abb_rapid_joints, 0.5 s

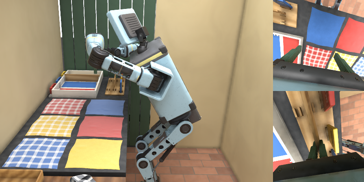R joints 88 96 -58 134 93 -88 -51, 329 -414 891, -1 1 -100, -100 0 1, 7. L joints 143 8 -84 91 -68 98 -94, 431 -30 1066, 0 0 -100, 0 100 0, 110. Torso joints 360. Base. Camera 201 1653 1569, -2 -93 -36, -100 1 3
T_ROB_R: MoveAbsJ [88.4,96.0,-58.2,134.0,93.1,-87.8,-51.2], vmax, fine, tool0;
T_ROB_R: g_MoveTo 7.4;
T_ROB_L: MoveAbsJ [142.6,8.1,-84.2,91.0,-67.6,98.0,-94.3], vmax, fine, tool0;
T_ROB_L: g_MoveTo 110.0;
Set_torso [360.2];
Set_base [0.0,0.0,0.0];

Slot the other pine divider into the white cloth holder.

T_ROB_R: MoveAbsJ [93.2,91.8,-49.5,130.6,99.8,-99.7,-48.2], vmax, fine, tool0;
T_ROB_R: g_MoveTo 0.4;
